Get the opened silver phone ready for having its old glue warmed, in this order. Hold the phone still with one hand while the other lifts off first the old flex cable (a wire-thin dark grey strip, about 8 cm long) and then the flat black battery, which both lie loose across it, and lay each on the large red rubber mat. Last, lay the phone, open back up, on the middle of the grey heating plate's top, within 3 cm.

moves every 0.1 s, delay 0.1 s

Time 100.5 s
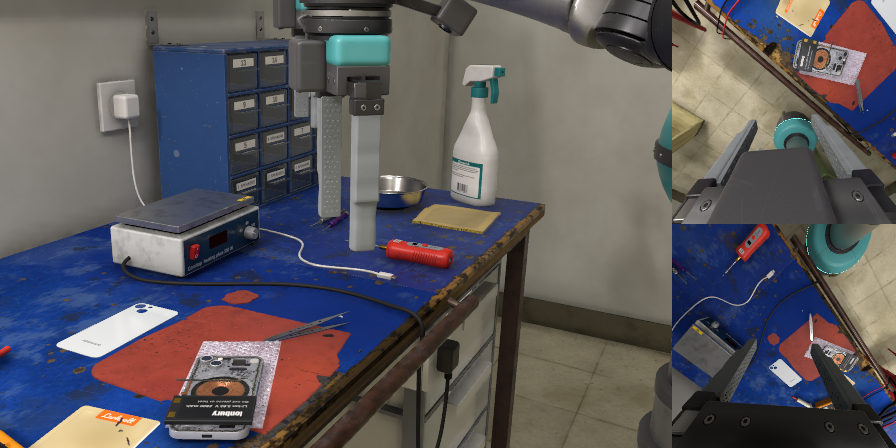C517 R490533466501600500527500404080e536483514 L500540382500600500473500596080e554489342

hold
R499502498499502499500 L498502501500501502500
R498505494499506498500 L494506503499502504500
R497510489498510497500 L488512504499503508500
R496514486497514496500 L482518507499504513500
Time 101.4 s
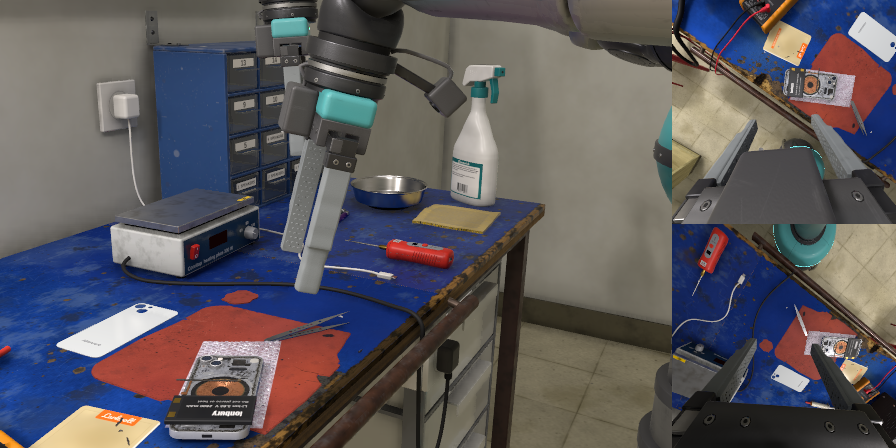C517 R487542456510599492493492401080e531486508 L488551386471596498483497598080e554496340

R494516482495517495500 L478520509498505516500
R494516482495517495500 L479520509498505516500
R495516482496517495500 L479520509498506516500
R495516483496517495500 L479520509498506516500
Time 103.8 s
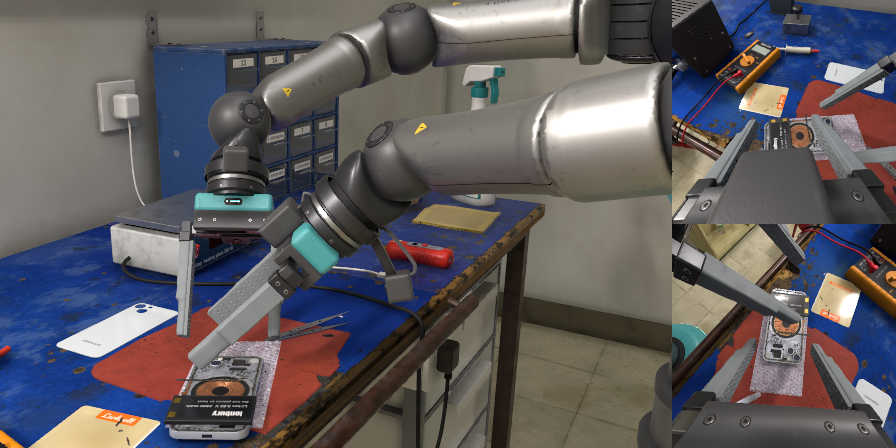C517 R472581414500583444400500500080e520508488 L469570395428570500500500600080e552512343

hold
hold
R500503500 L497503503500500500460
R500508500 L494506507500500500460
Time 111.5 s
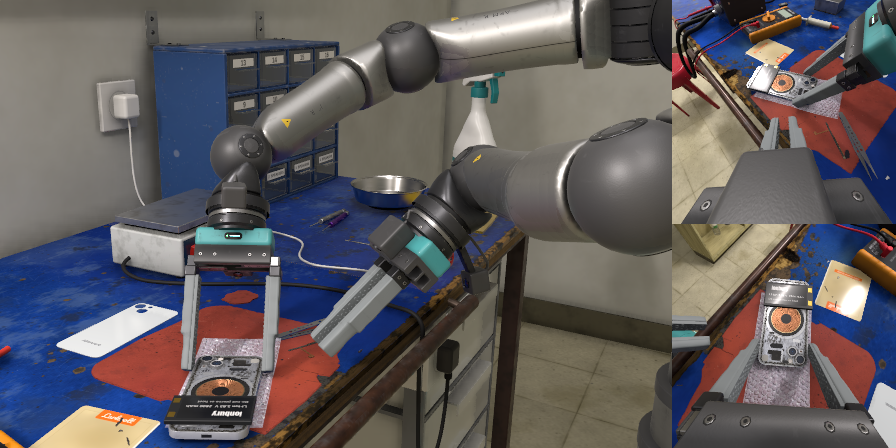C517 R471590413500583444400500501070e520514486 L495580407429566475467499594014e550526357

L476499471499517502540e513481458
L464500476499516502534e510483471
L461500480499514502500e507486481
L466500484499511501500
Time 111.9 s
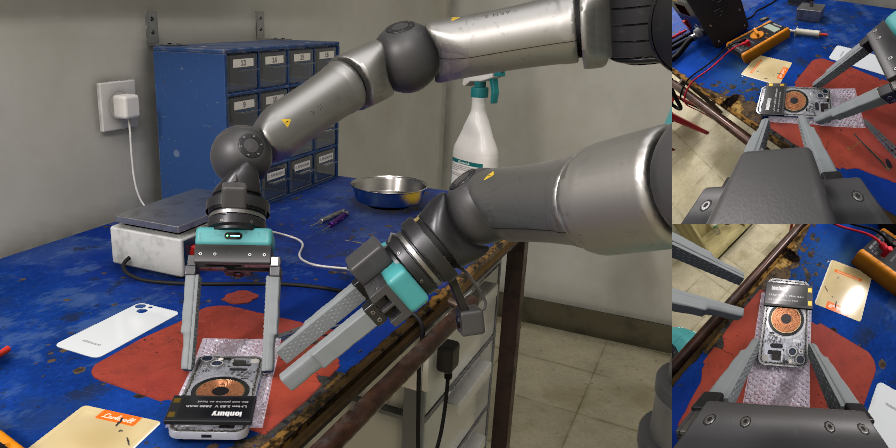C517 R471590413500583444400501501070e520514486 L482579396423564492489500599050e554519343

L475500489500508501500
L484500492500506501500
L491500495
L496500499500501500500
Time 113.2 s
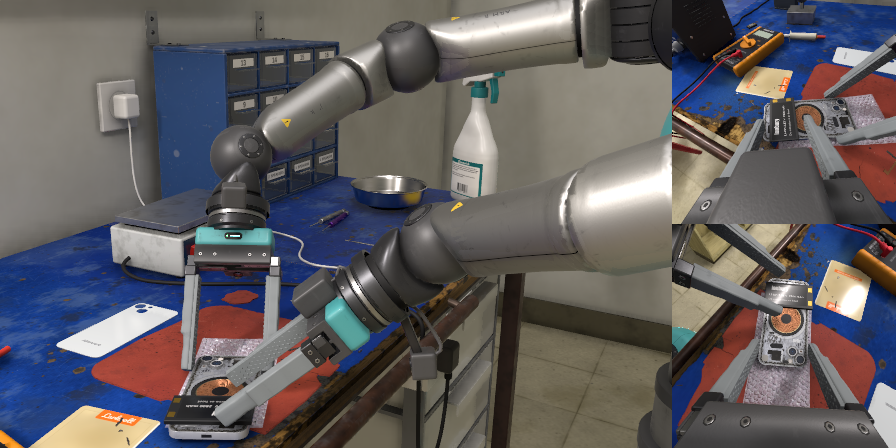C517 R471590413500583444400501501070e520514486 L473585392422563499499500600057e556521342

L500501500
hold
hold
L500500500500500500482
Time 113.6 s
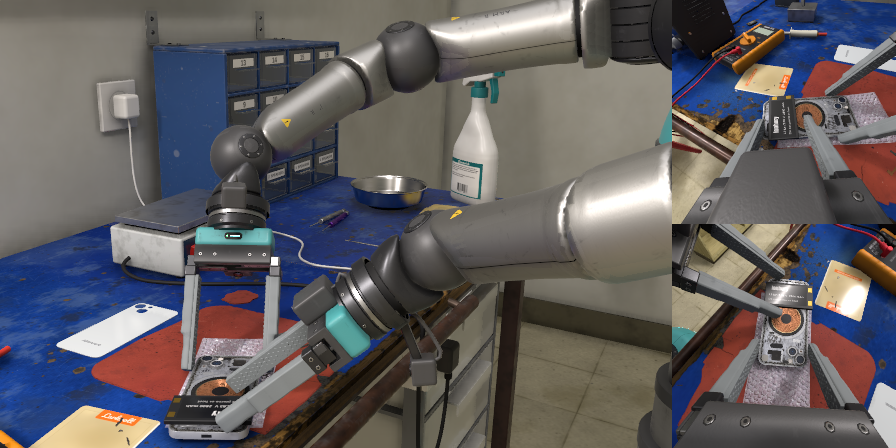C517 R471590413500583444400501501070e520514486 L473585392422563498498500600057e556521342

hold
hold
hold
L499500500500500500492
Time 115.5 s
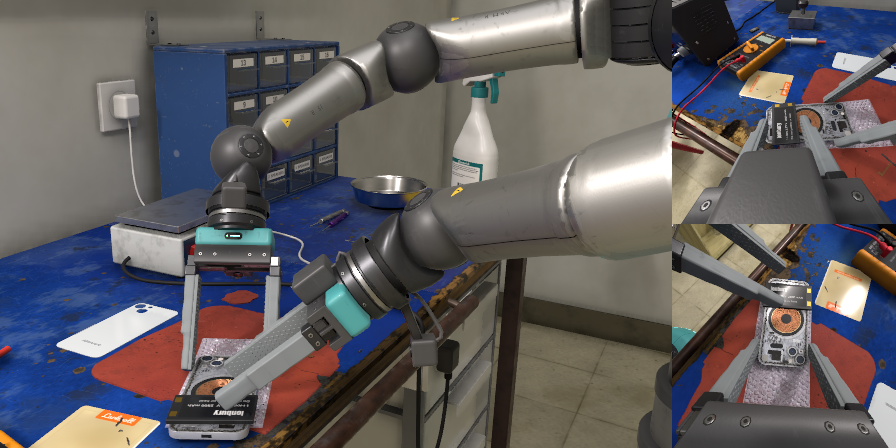C517 R471590413500582443400501501070e520514486 L473580392422563498498500600055e555517341

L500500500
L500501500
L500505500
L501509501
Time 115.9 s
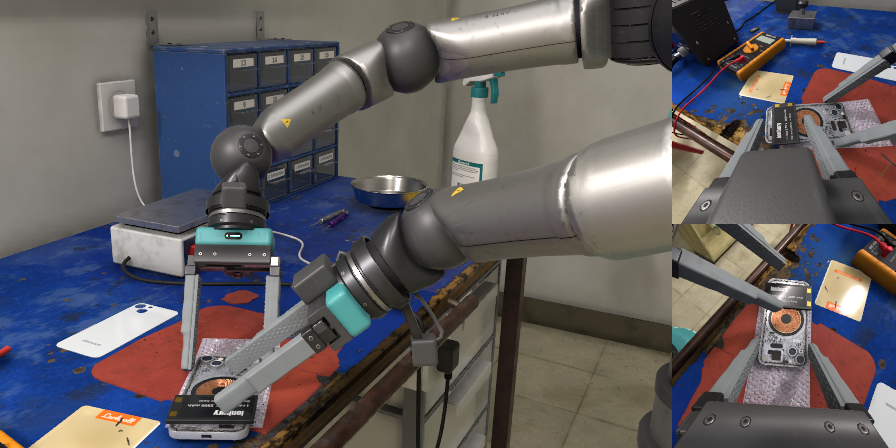C517 R471590413500582443400501501070e520514486 L473581392422563498498500600058e555518341

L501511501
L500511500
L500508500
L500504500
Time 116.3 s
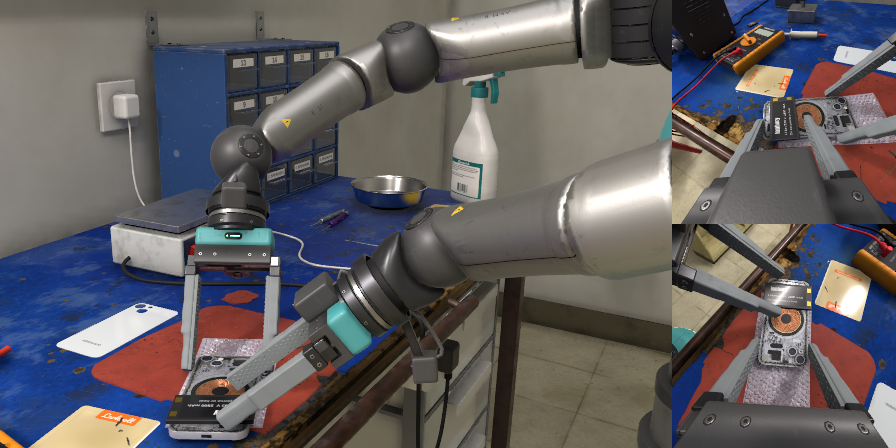C517 R471590413500582443400501501070e520514486 L474585392422563498498500600058e556521342

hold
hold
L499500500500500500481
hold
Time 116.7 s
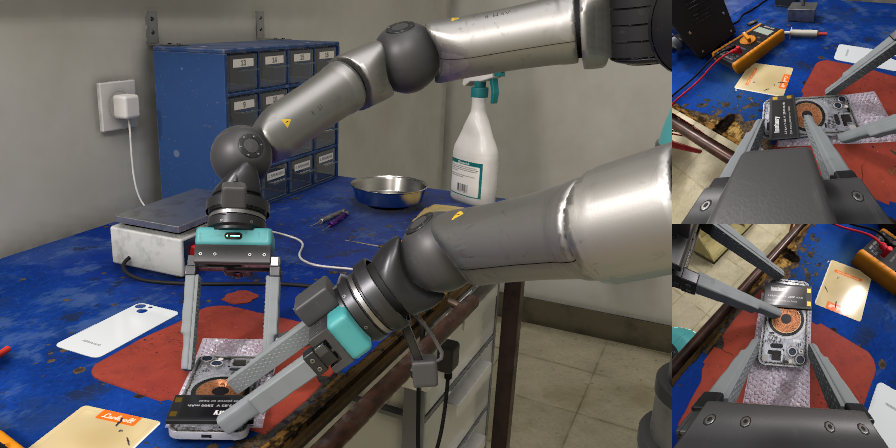C517 R471590413500582443400501501070e520514486 L473585392422563498498500600054e556521342

L500500500
hold
L500499500500500500492
L500495500
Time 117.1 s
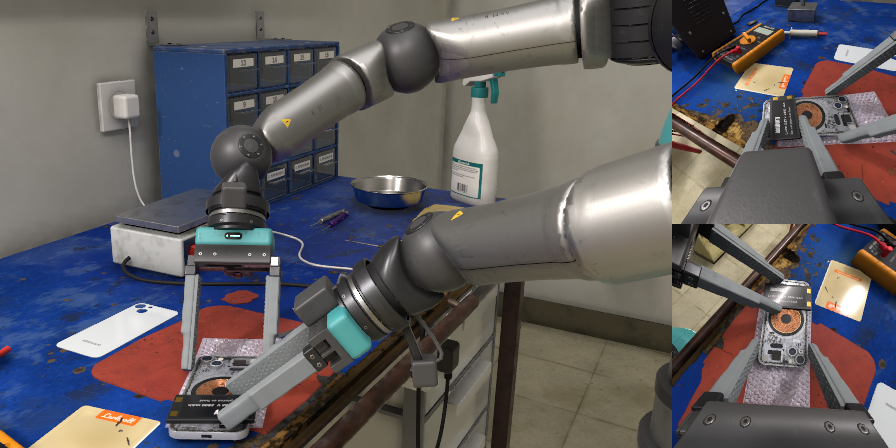C517 R471590413500582443400501501070e520514486 L474585392422563498498500600043e556521342

L500491500
L499489500500500500504
L499489500e498489498
L500493500e498491499
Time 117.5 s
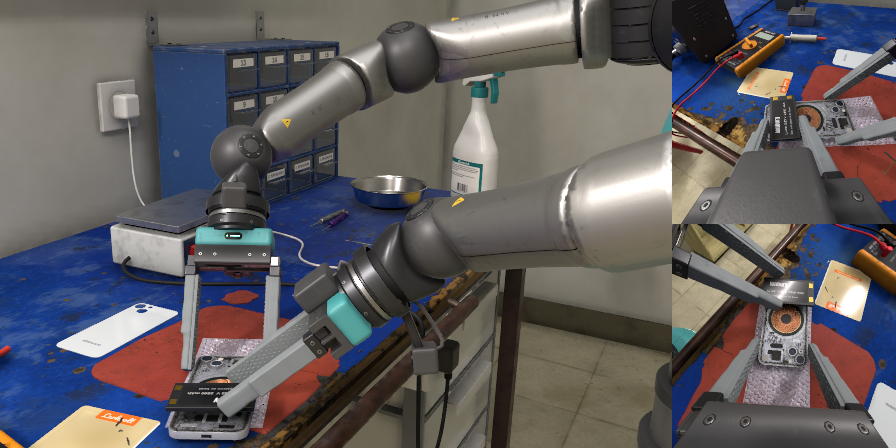C517 R471590413500582443400501501070e520514486 L474581392422563498498500600043e555518341

L500497500e500497499
hold
hold
hold
hold
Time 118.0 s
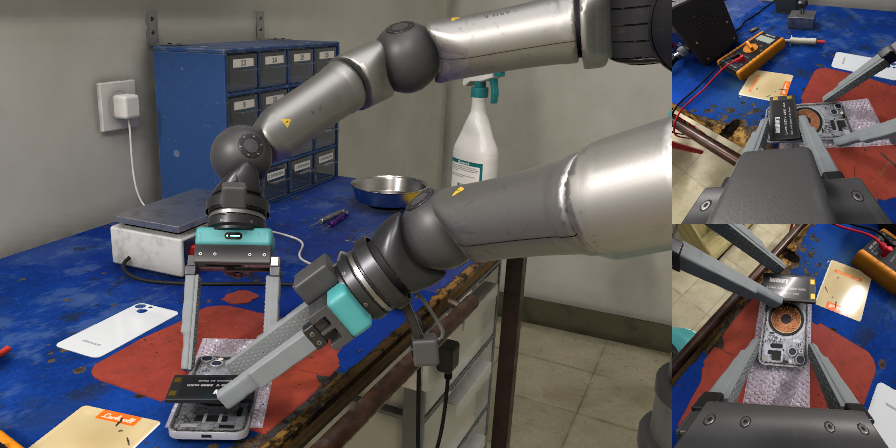C517 R471590413500582443400501501070e520514486 L474580392422563498498500600043e555517341

L504500503
L511500506
L521500511500499500500
L530500515
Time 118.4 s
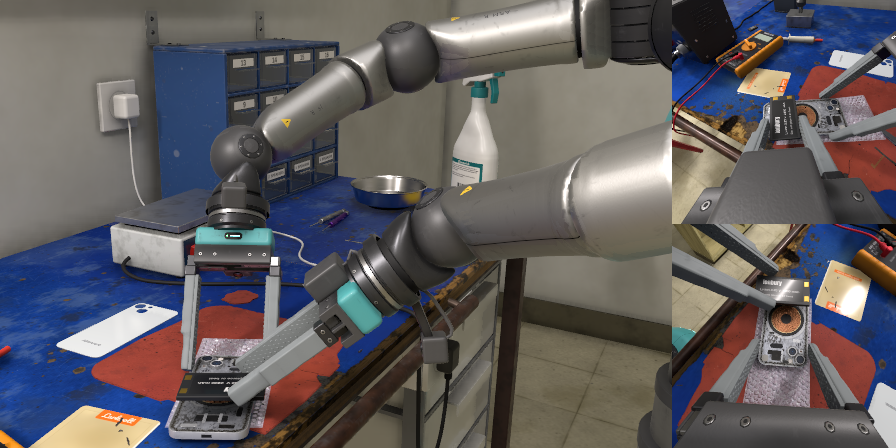C517 R471590413500582443400501501070e520514486 L478580394422563498498500600043e556519341

L539500521500498500500e500507503
L544500525e497508508
L541499533500498500500e493513518
L533500540500497500500e489517529
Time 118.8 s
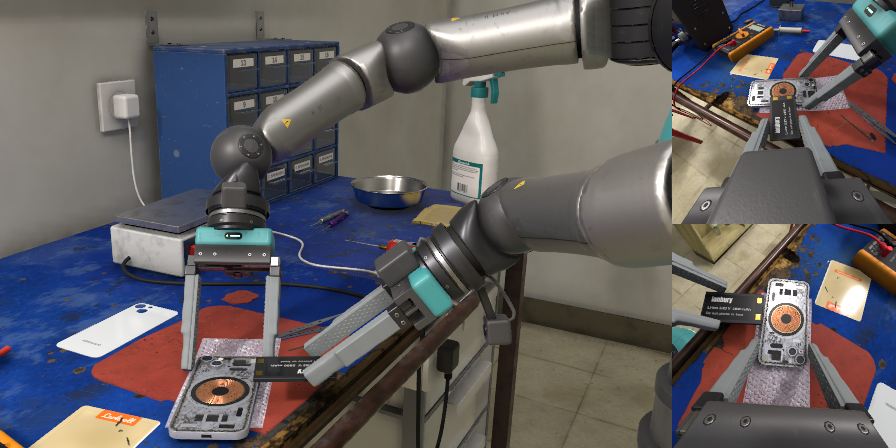C517 R471590413500582443400501501070e520514486 L496580405422563496495500600043e555523344

L517500548e484515543
L502500553500498500500e483512551
L489500553e486509554
L480501550500498500500e490505552
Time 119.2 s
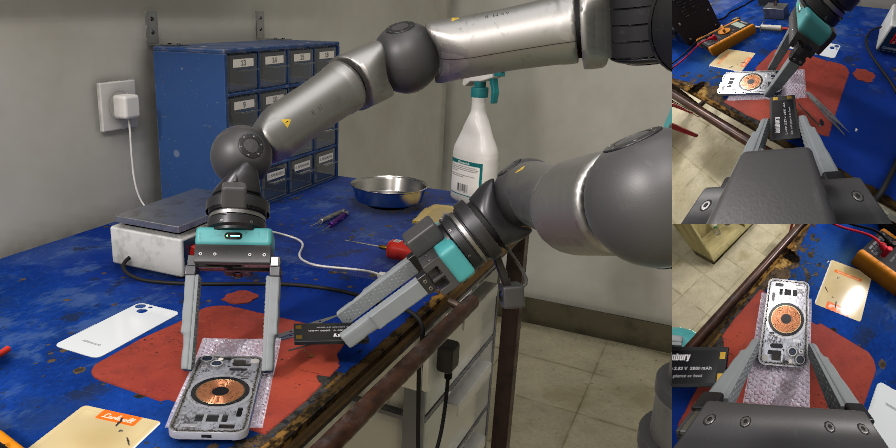C517 R471590413500582443400501501070e520514486 L499580427422563493492501600043e548528365

L466501539501498500500e493500544
L456503527501498500500e496497536
L450503517500499500500
L451504512
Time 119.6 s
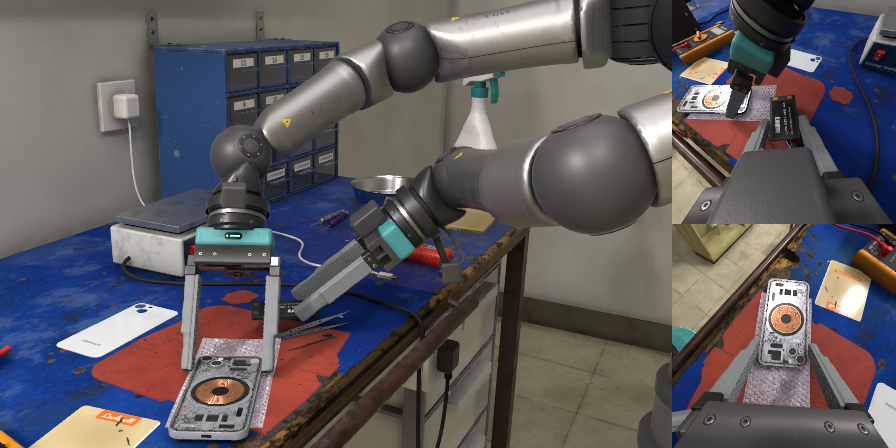C517 R471590413500582443400501501070e520514486 L482581440423563491488500599043e546528383

L460507508500500500500
L473512505
L486514502
L495512499500500501500
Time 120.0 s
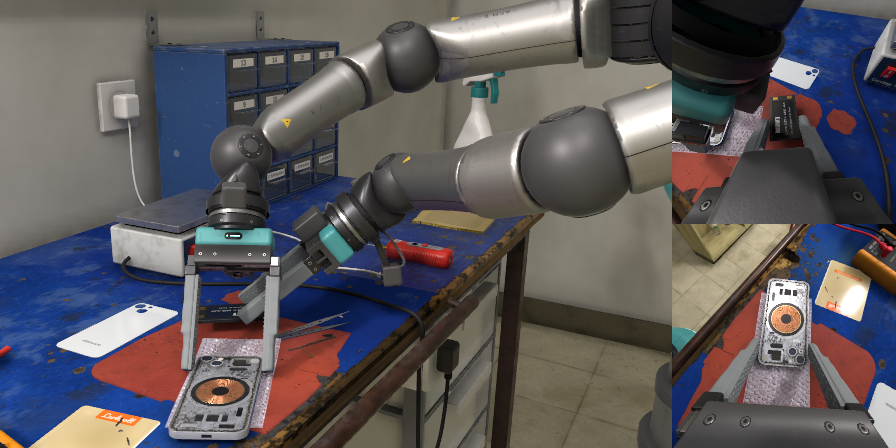C517 R471590413500582443400501501070e520514486 L469586443423563491488500599043e548529393

L498508499
hold
hold
L500500499
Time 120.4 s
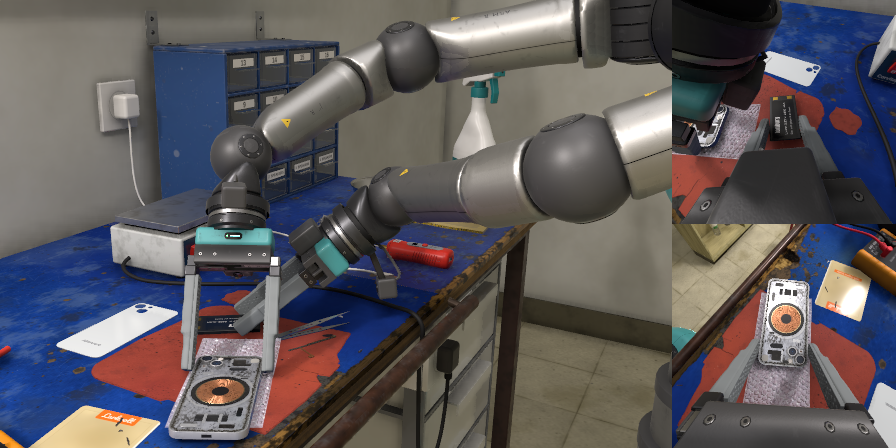C517 R471590413500582443400501501070e520514486 L469588443423563490488500599043e549530394

hold
hold
L500500500500500500510
L500500500500500500508
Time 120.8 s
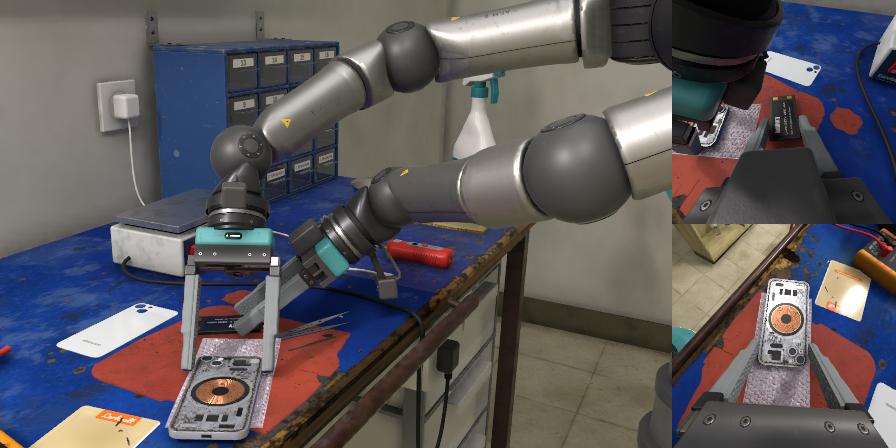C517 R471590413500582443400501501070e520514486 L469588443423563490488500599049e548530393

hold
hold
hold
L499496500
L501490500
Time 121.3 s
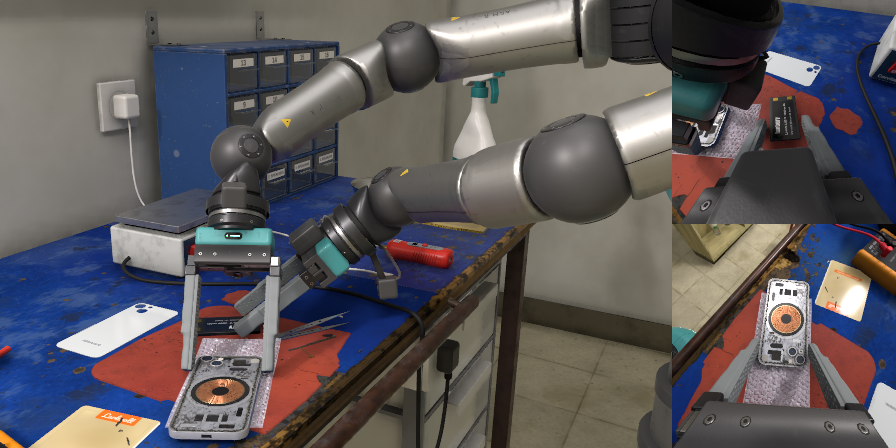C517 R471590413500582443400501501070e520514486 L469587443423563490488500599051e548530393

L506484498
L515481494e493490481
L528484489e494492472
L541491485e498499468
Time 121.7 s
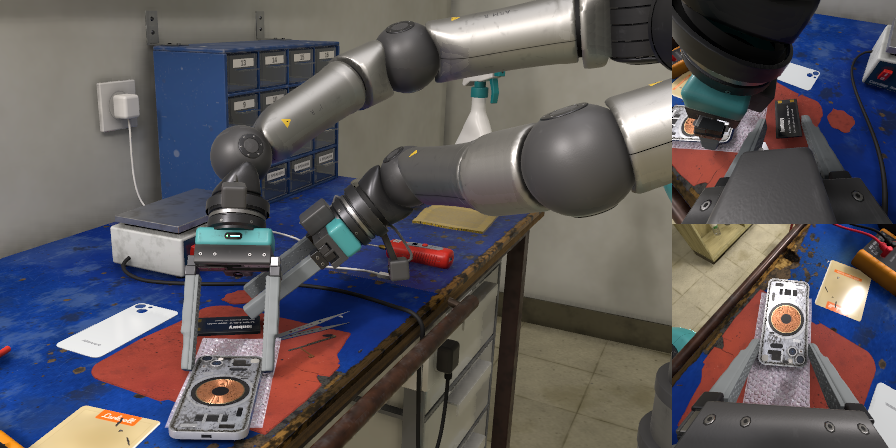C517 R471590413500582443400501501070e520514486 L476580440423563491488500599051e546527385

L546494480e501502466
L546493476e502500466
R500499501 L542492471
R500496501 L538491467
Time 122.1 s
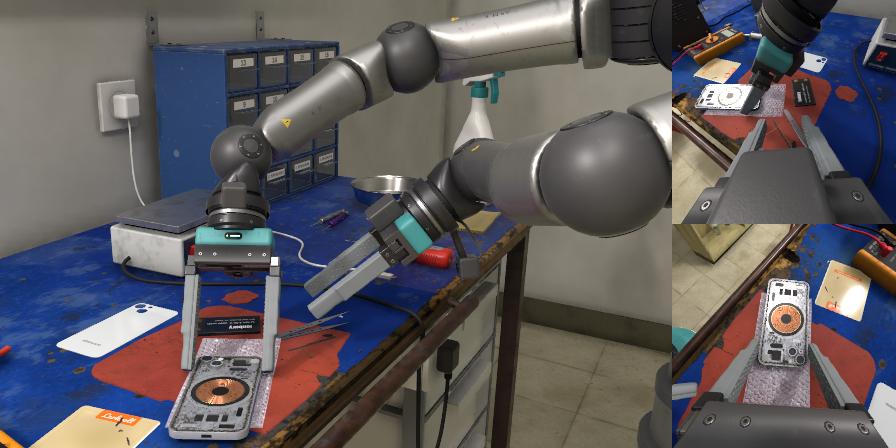C517 R472590413500583444400501501070e520514486 L495576430422562491488500599051e547527370

R500490500 L531492469500499499500
R500485499500500501500 L525493474e506496474
R500487500 L517495482e504496483
R500491500 L510497489e502497490
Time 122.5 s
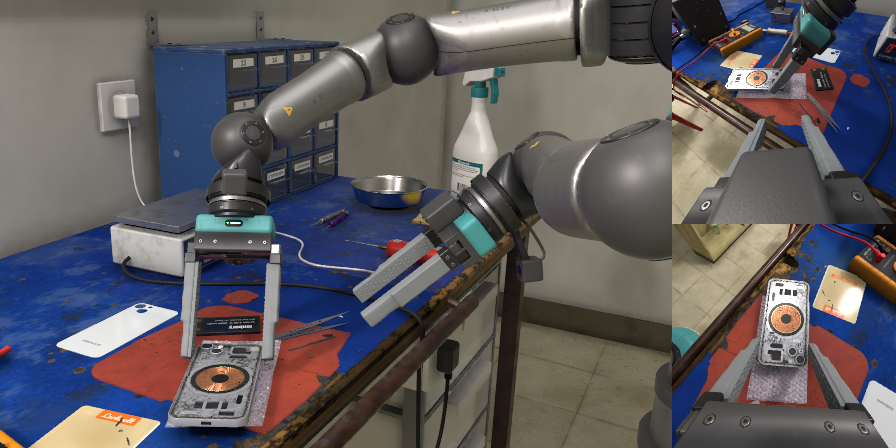C517 R472585413499583444400500501070e520510487 L506573419423563491488500599051e549526359

L504499495
L501500498
R500499500
hold
R500499501
R499498504499501500500
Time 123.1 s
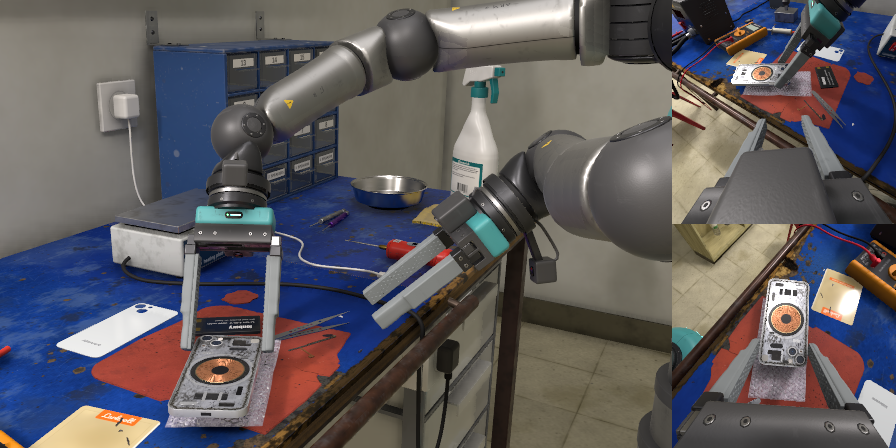C517 R472584413499583444400500501070e520510488 L508573418423563490487500599051e550526357

R498496509499502500500
R496492518500504500500
R494489527500506500500
R493485537500508500500
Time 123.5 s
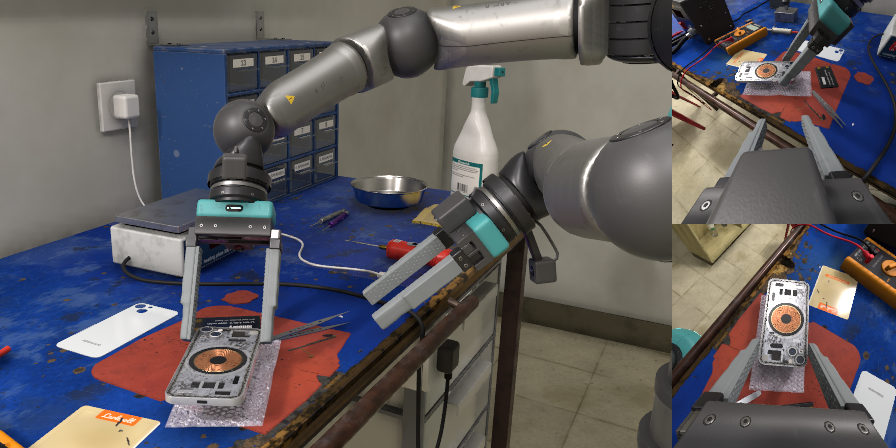C517 R470582419497583444400500506070e522508494 L508573418423563490487500599051e550526357

R492482543500509499500e513485530
R491481546499510499500
R490482547499510500500
R490482549500511500500
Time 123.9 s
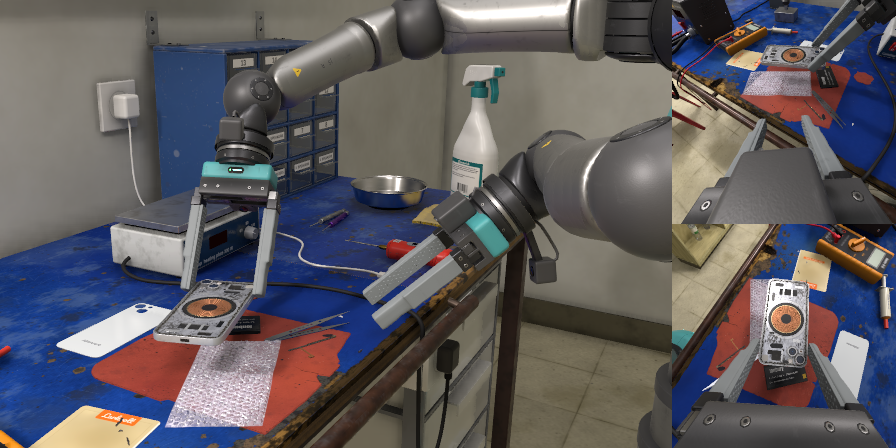C517 R467574438489583445402500520070e528503507 L508573418423563490487500599051e550526357

R490482548500511500500
R490485548500510500500
R490487550500510500500
R490490550500511500500
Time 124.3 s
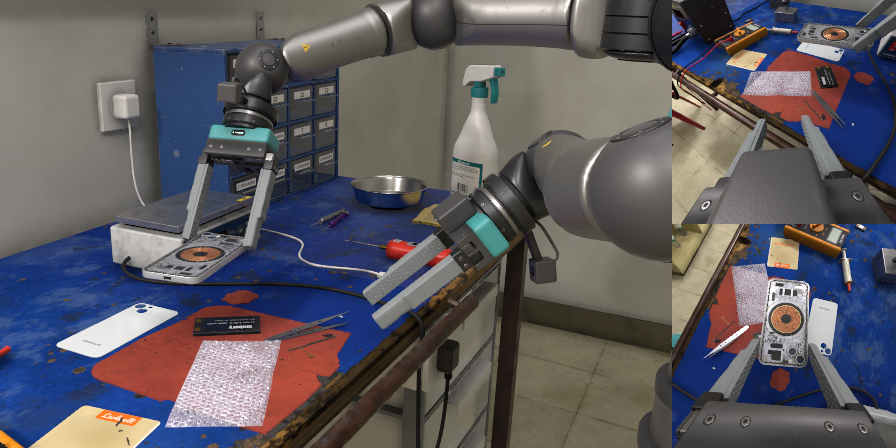C517 R462567459481583448406500535070e535501516 L508573418423563490487500599051e550526357

R490492551500511500500
R490495551500511500500
R490497551500512500500e509498509
R490500551500511500500e506499506
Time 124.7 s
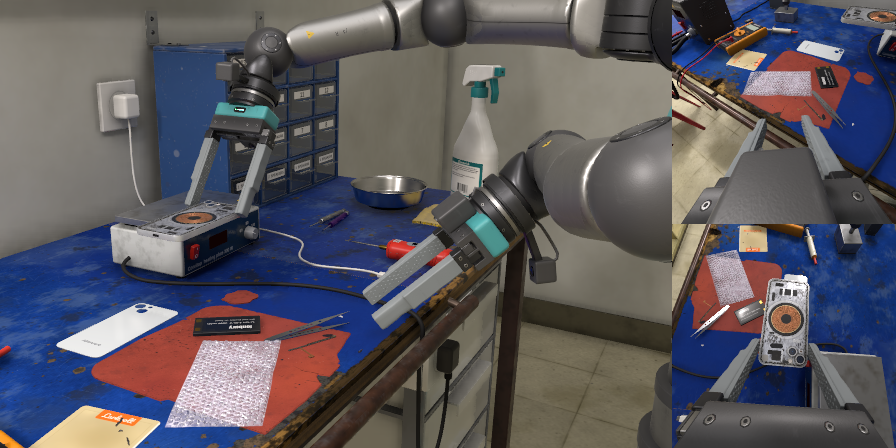C517 R458564481472583452413500550070e540500521 L508573418423563490487500599051e550525357

R489501552500511501500e504501504
R489502551500511500500
R490500549500511500500
R492501541500509500500
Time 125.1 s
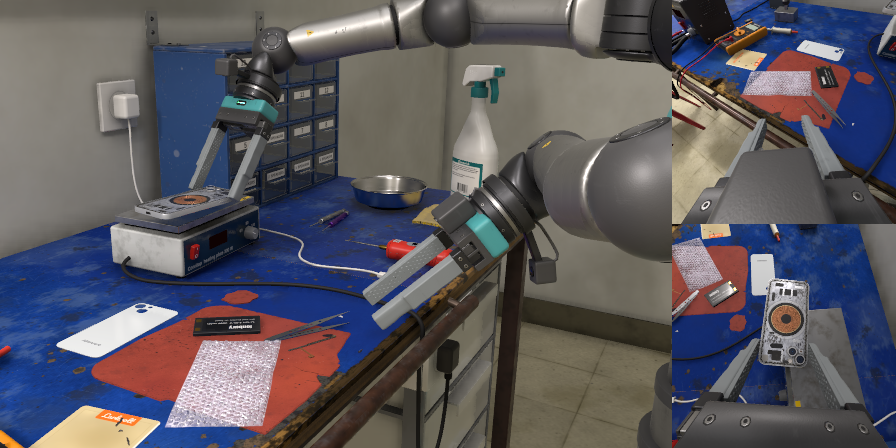C517 R454565503465583457423500564070e540502521 L508573418423563490487500599051e550526357

R493501534500508501500
R495500523500505501500
R497500514500503500500
R499500506
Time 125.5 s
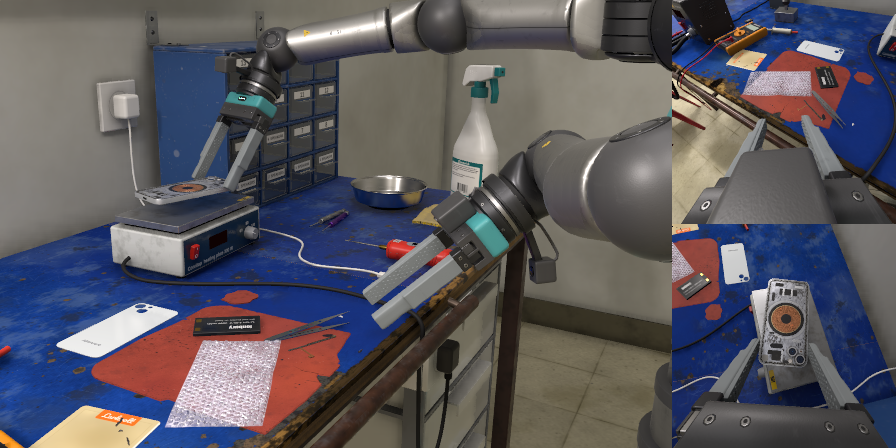C517 R451565516460583461430500571070e538504519 L508573418423563490487500599051e550526357

hold
hold
R499502501
R499506502
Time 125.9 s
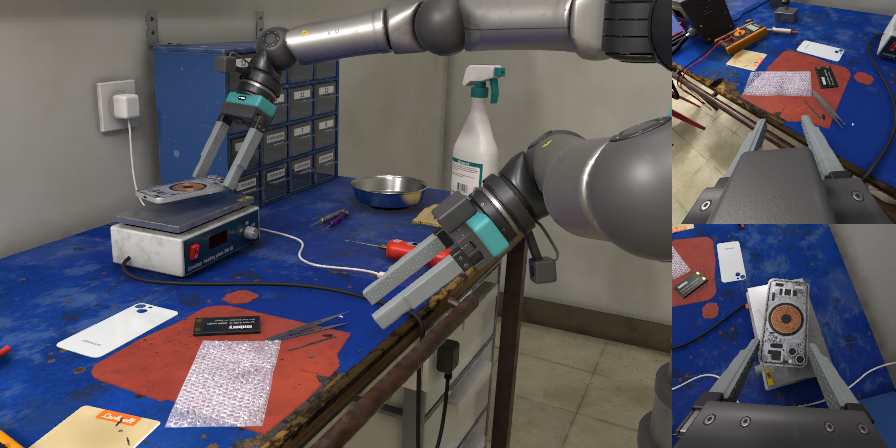C517 R451565517460583461430500572070e537504518 L508573418423563490487500599051e550526357

R499510503
R500512505
R500510505
R500507503
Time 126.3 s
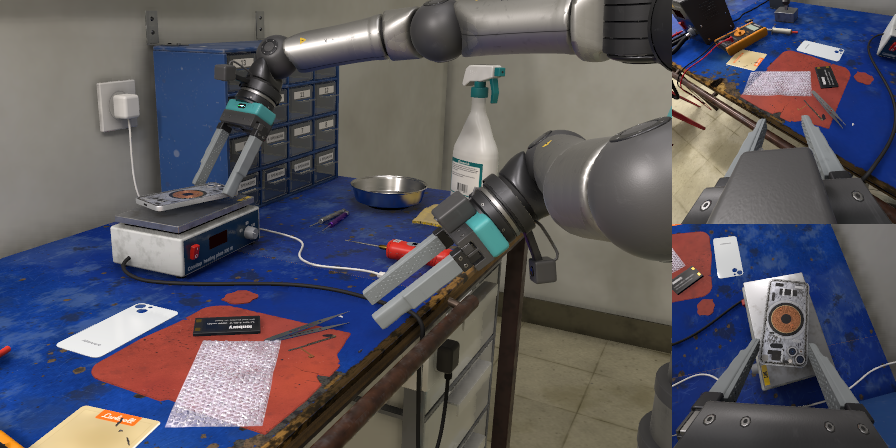C517 R451570519460583461430500572070e535507515 L508573418423563490487500599051e550526357

R500504501
R499502500
hold
hold
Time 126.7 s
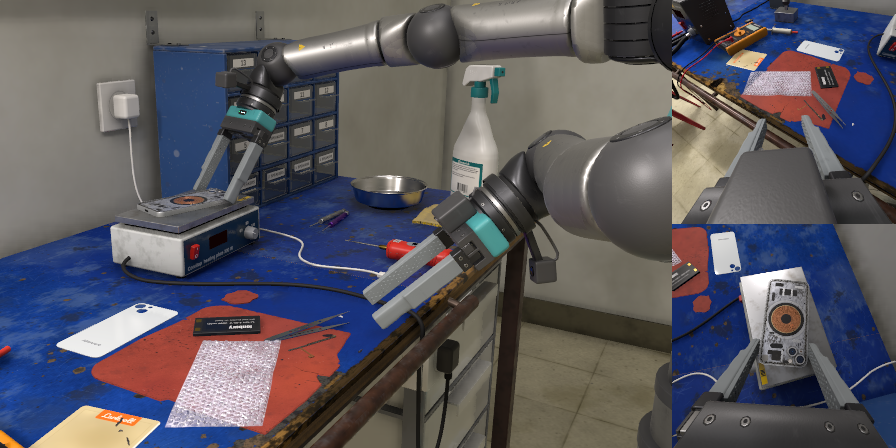C517 R451571520460583461430500572070e534508514 L508573418423563490487500599051e550526357

hold
R500502500500500500510
hold
hold
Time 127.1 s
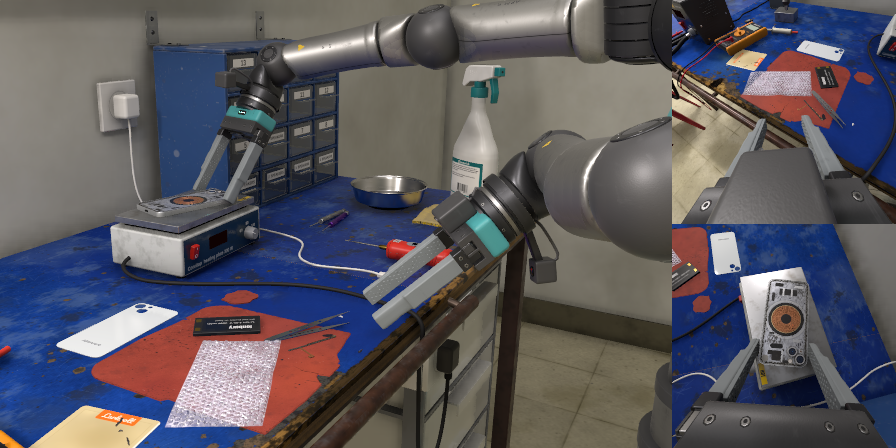C517 R450571520460583461430500572079e534508514 L508573418423563490487500599051e550526357

R500502499501500500500
R500499500
R500495500
R503486499
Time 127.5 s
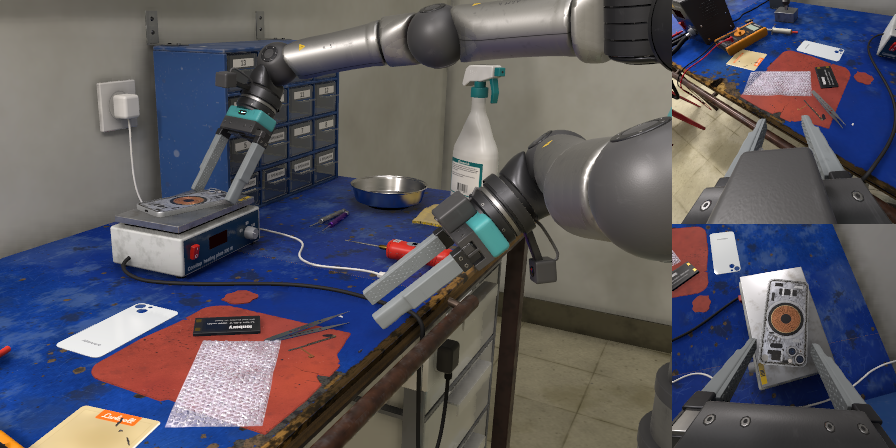C517 R451571520460583461430500572080e535507515 L508573418423563490487500599051e550526357

R508477497
R516474495
R525477490
R531480487
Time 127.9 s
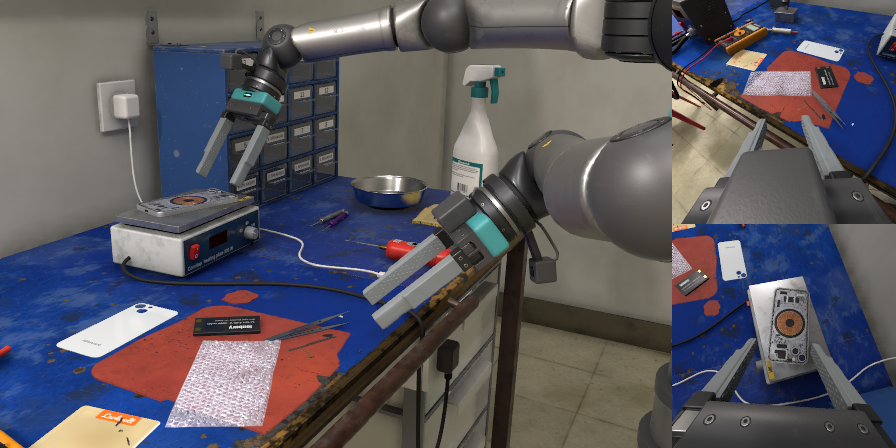C517 R455562518460583462430499572080e547500526 L508573418423563490487500599051e550526357

R532482487
R529483488
R521488490
R513493494
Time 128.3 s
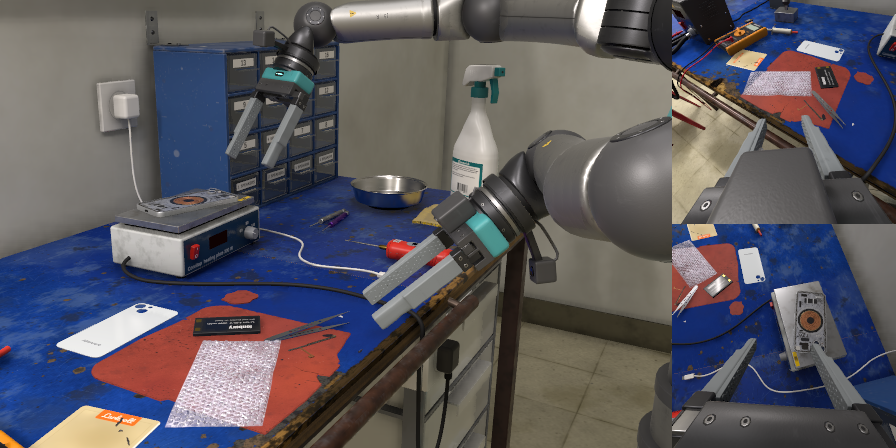C517 R468554513459583462431499572080e560500534 L508573418423563490487500599051e550526357

R506497497
hold
hold
hold
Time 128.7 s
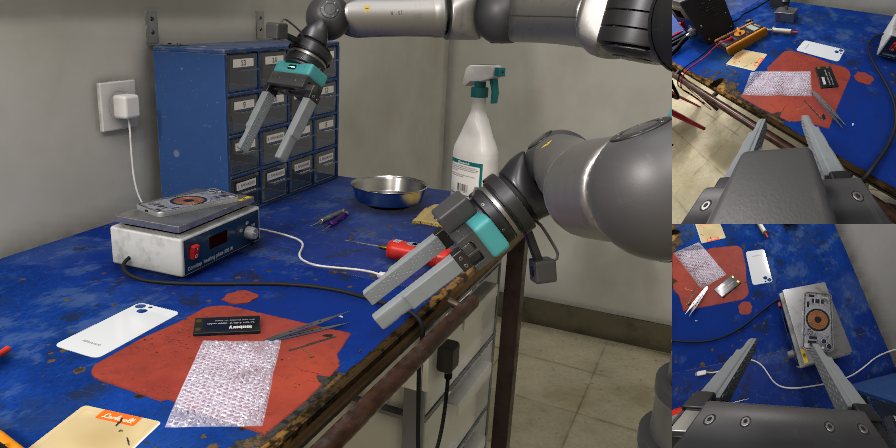C517 R470553512460583461430500572080e562500535 L508573418423563490487500599051e550526357

hold
hold
hold
hold
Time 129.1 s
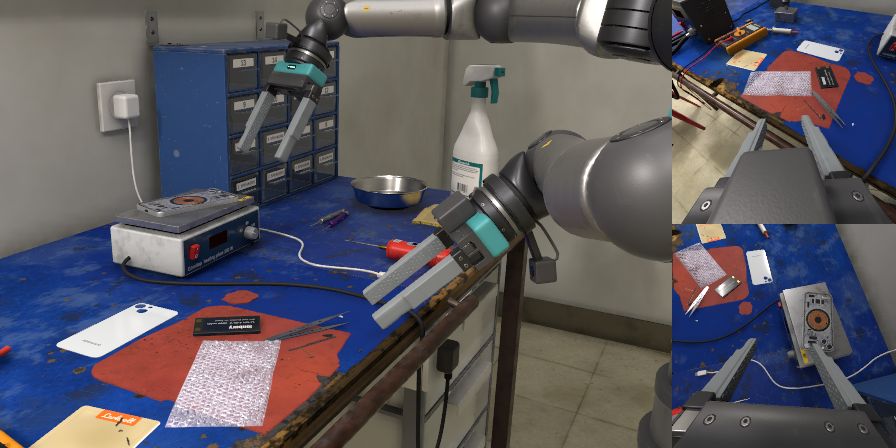C517 R470553512460583461430500572080e562500535 L508573418423563490487500599051e550526357

hold
hold
hold
hold
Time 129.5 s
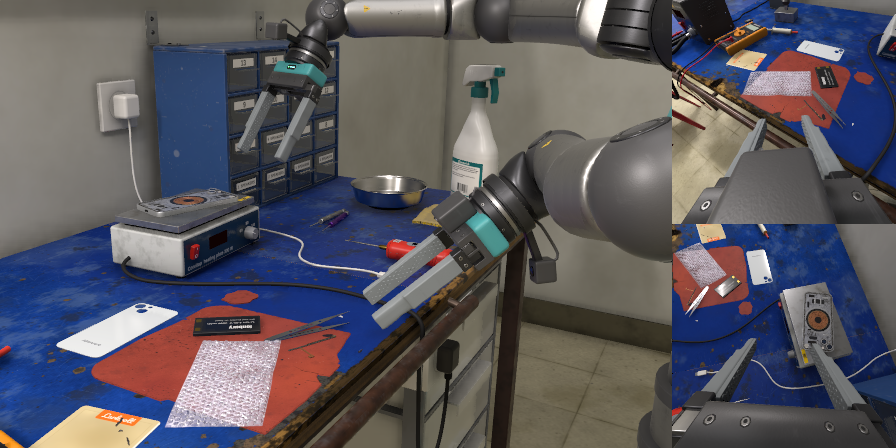C517 R470553512460583461430500572080e562500535 L508573418423563490487500599051e550526357

done
